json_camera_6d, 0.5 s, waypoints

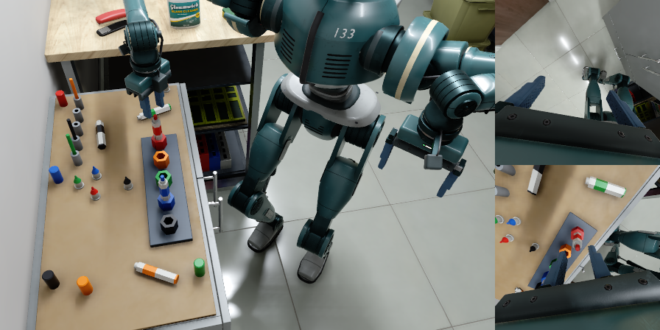R -238 -146 1119, -4 64 77, 52 -64 56, 39. L 322 21 863, -4 64 77, -83 -45 32, 110. Base. Camera 939, 4 -64 -77
{"right": {"position": [-0.238, -0.146, 1.119], "rotation": [-0.853, -0.421, 0.310, 0.521, -0.642, 0.562], "gripper": 0.039}, "left": {"position": [0.322, 0.021, 0.863], "rotation": [-0.550, 0.627, -0.552, -0.834, -0.445, 0.325], "gripper": 0.110}, "base": [0.000, 0.000, 0.000]}

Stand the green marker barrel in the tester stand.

{"right": {"position": [-0.237, -0.157, 1.105], "rotation": [-0.901, -0.353, 0.252, 0.432, -0.682, 0.591], "gripper": 0.039}, "left": {"position": [0.322, 0.021, 0.863], "rotation": [-0.550, 0.627, -0.552, -0.834, -0.445, 0.325], "gripper": 0.110}, "base": [0.000, 0.000, 0.000]}
